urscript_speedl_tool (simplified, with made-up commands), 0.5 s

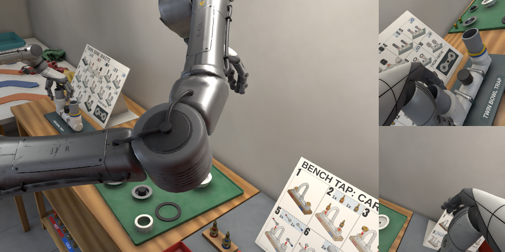R 80 353 769, 0 100 0, 89 0 46, 104, tips 9 -10 133, 25 112 135, 7 113 135, -11 113 131. L -565 734 1432, -1 100 0, -99 -1 -16, 49, tips 13 -17 134, 26 -81 135, 7 -82 135, -11 -45 61. Base. Camera 843, 3 51 86, 100 -5 0

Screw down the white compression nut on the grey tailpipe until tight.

right: speedl(in_tool([0.000, 0.001, 0.000, 0.00, 0.00, 0.00]), a=5)
right: rq_move(0)
right: set_thumb([0.000, 0.000, 0.000])
right: set_index([0.000, 0.000, 0.000])
right: set_middle([0.000, 0.000, 0.000])
right: set_ring([0.000, 0.000, 0.000])
left: speedl(in_tool([-0.002, 0.000, -0.002, 0.02, -0.01, 1.63]), a=5)
left: rq_move(171)
left: set_thumb([0.000, 0.001, -0.002])
left: set_index([0.000, 0.000, 0.000])
left: set_middle([0.000, 0.000, 0.000])
left: set_ring([0.000, -0.004, -0.002])
set_base([0.000, 0.000, 0.000])
